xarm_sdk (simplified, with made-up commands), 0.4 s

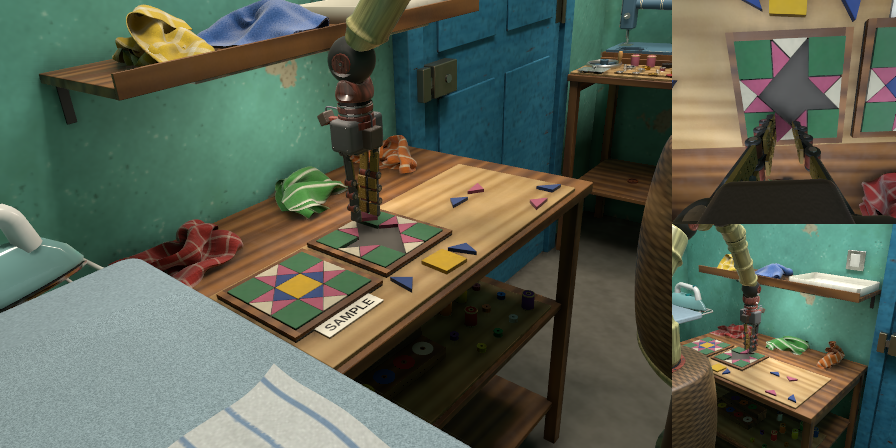R 631 242 820, 0 0 -100, -12 99 0, 26. Camera -150 893 1273, 72 -54 -43, -63 -77 -9
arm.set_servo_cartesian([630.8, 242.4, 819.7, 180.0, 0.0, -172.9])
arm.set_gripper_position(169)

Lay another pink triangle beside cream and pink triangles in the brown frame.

arm.set_servo_cartesian([630.5, 242.6, 813.8, 180.0, -0.1, -173.0])
arm.set_gripper_position(132)
